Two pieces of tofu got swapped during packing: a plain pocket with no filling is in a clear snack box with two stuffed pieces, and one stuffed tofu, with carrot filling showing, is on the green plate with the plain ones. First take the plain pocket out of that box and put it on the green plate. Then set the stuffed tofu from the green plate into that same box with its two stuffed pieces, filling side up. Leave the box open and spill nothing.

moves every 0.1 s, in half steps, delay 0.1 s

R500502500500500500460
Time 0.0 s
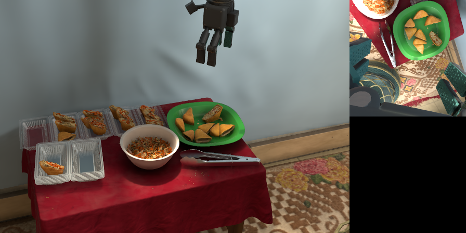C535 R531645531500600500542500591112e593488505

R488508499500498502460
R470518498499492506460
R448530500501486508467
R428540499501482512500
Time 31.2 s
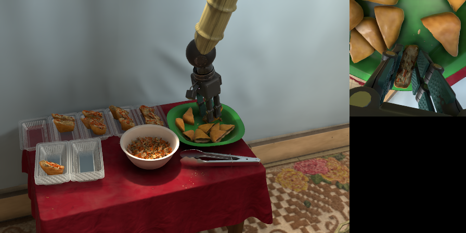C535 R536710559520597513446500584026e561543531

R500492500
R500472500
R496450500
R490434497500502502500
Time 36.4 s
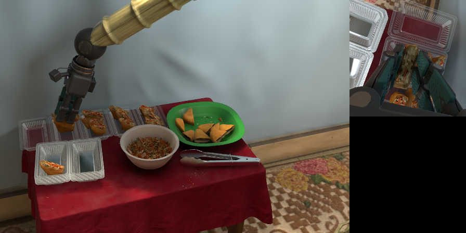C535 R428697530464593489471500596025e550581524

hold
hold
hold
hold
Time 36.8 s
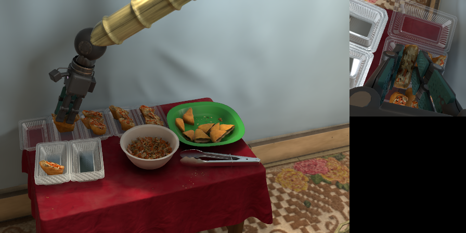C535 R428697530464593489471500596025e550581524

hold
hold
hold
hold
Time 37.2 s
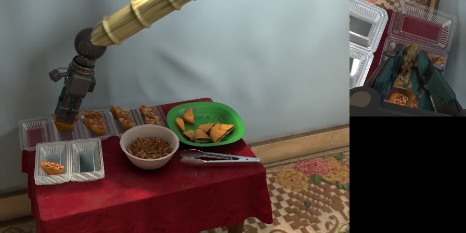C535 R428697530464593489471500596025e550581524

hold
hold
hold
hold
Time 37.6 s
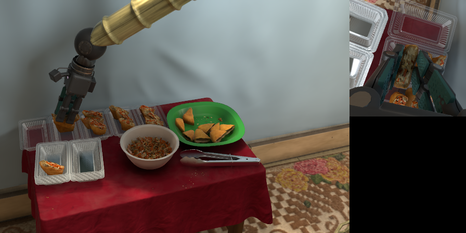C535 R428697530464593489471500596025e550581524

hold
hold
hold
hold
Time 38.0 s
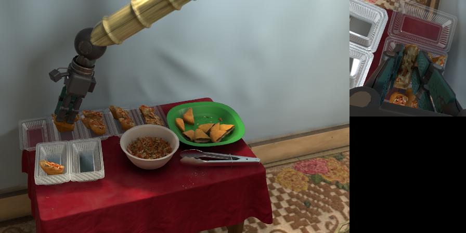C535 R428697530464593489471500596025e550581524

hold
hold
hold
hold
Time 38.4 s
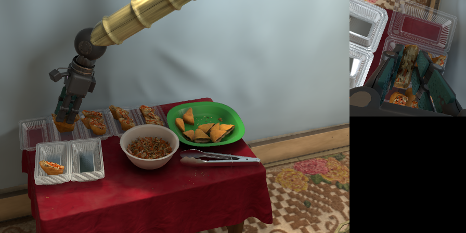C535 R428697530464593489471500596025e550581524

hold
hold
hold
hold
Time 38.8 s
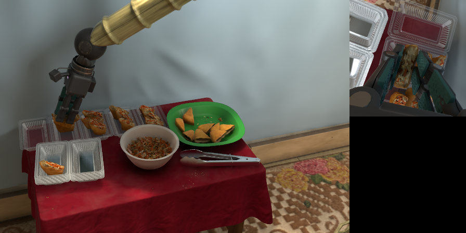C535 R428697530464593489471500596025e550581524

hold
hold
hold
hold
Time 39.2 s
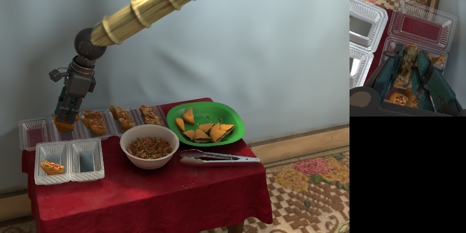C535 R428697530464593489471500596025e550581524

hold
hold
hold
hold
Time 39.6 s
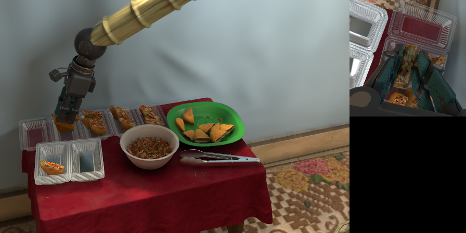C535 R428697530464593489471500596025e550581524

hold
hold
hold
hold
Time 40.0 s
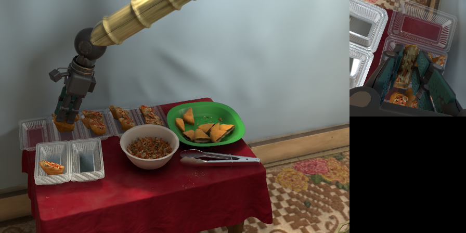C535 R428697530464593489471500596025e550581524

hold
hold
hold
hold
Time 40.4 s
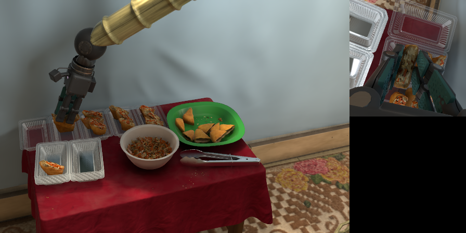C535 R428697530464593489471500596025e550581524

hold
hold
hold
hold
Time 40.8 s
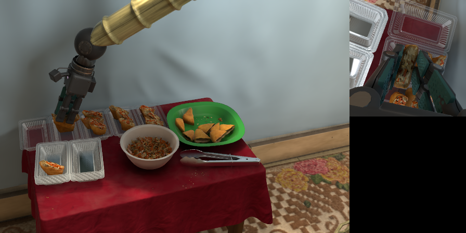C535 R428697530464593489471500596025e550581524

hold
R498520498
R498538496
R500546496
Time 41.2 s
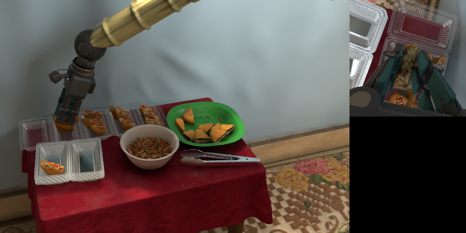C535 R428699529464593489471500596025e550583524

R500540498
R500532498
R500526498
R500514500
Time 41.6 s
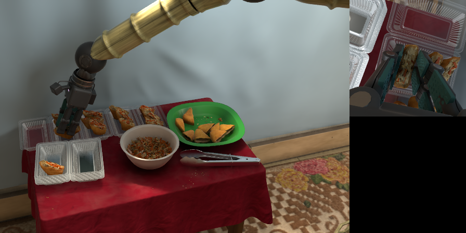C535 R428707529464593489471500596025e550591523

hold
hold
hold
hold
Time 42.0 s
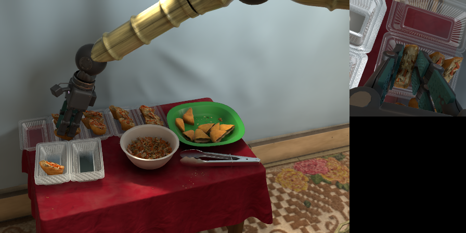C535 R428708529464593489471500596025e550592523

R500504502
hold
hold
hold
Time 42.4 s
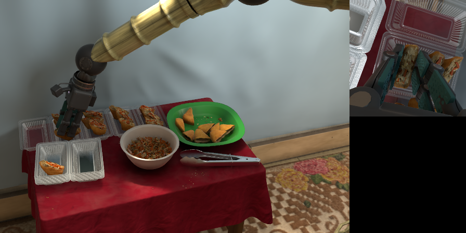C535 R428708529464593489471500596025e550592523

hold
hold
hold
hold
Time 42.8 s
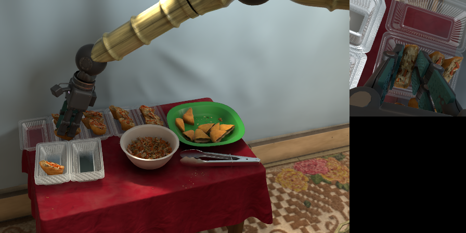C535 R428708529464593489471500596025e550592523

hold
hold
hold
hold
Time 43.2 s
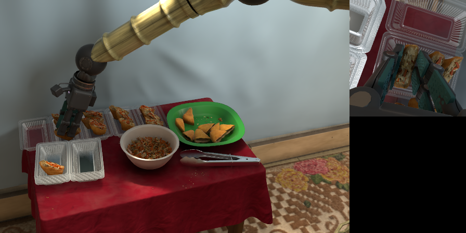C535 R428708529464593489471500596025e550592523

hold
hold
hold
hold
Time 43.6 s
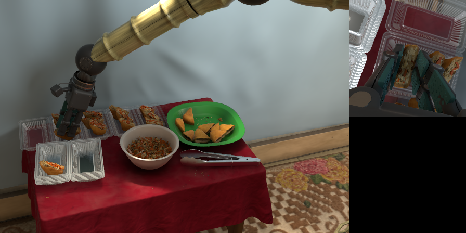C535 R428708529464593489471500596025e550592523

hold
hold
hold
hold
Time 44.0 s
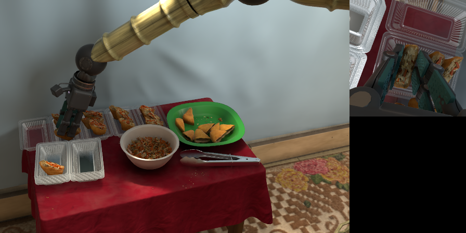C535 R428708529464593489471500596025e550592523

hold
hold
hold
hold
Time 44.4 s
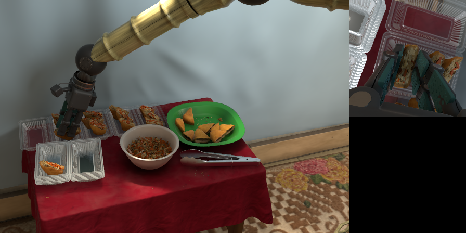C535 R428708529464593489471500596025e550592523

hold
hold
hold
R500502500500500500513
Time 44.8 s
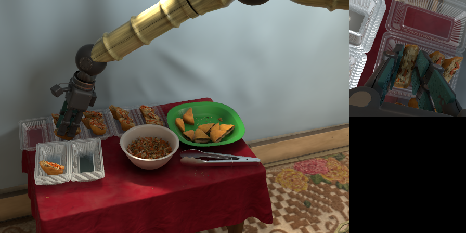C535 R428708529464593489471500596025e550592523

hold
hold
hold
R500496500
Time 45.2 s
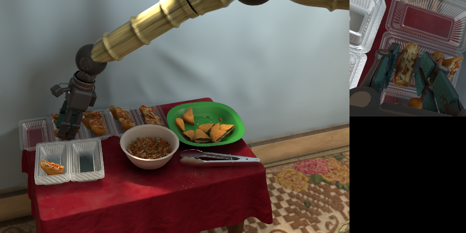C535 R428708529464593489471500596038e550592523

R502480500
R504460500
R506444501
R510438501
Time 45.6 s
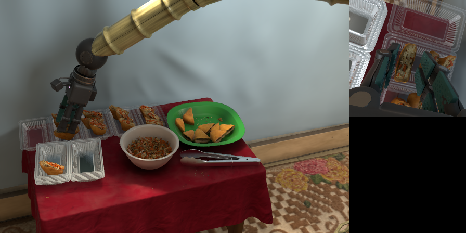C535 R428701529464593489471500596038e550584524

R518430502500500500500
R528424501
R534424502
R534436500
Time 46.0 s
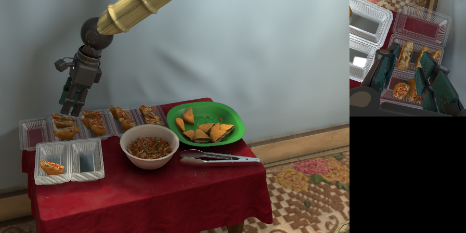C535 R434684530463592490472499596038e554564527

R526454499
R516472498
R508488501
R502498500
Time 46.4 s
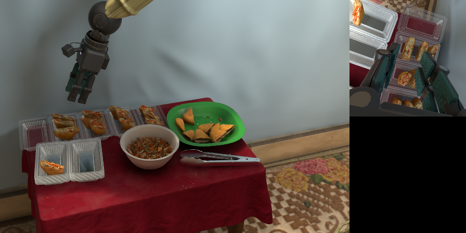C535 R438677529464593489471500596038e556555528

hold
hold
hold
hold
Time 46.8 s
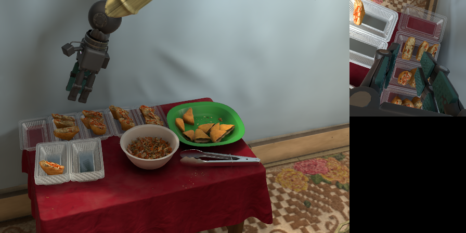C535 R438677530464593489471500596038e556555528

hold
hold
hold
hold
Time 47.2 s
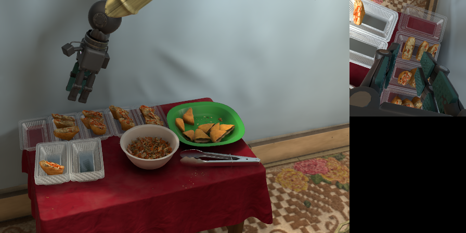C535 R438677530464593489471500596038e556555528

hold
hold
hold
hold
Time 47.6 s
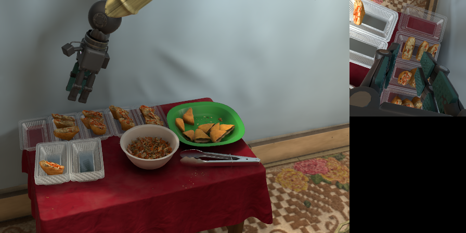C535 R438677530464593489471500596038e556555528

hold
hold
hold
hold
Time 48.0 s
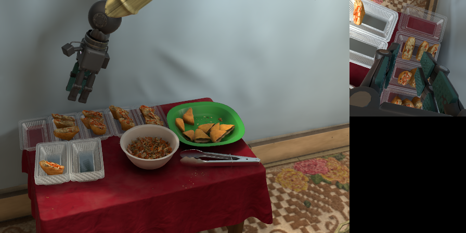C535 R438677530464593489471500596038e556555528

hold
hold
hold
hold
